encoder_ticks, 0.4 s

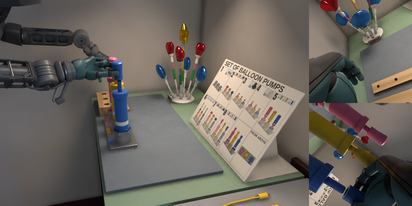R joints -51 9 -34 121 29 26 -137, 287 -55 1043, 93 -36 0, 36 93 2, 22, tips 16 27 124, 26 62 125, 7 65 125, -10 43 56. L joints -44 15 12 126 11 -48 13, 297 354 895, -1 0 -100, -98 -18 1, 61, tips 15 -9 125, 23 -84 126, 6 -85 126, -10 -40 66. Torso joints 531. Base. Camera 176 -911 1285, 25 89 -38, 96 -27 -1
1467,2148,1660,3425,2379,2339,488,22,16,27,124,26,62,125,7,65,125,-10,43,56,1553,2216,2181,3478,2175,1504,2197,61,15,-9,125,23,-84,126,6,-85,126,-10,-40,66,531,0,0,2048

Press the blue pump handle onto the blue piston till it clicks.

1483,2153,1660,3405,2386,2351,512,7,23,68,104,20,40,116,5,45,115,-10,43,55,1553,2216,2181,3478,2175,1504,2197,61,15,-8,125,23,-85,126,6,-84,126,-10,-40,66,531,0,0,2048
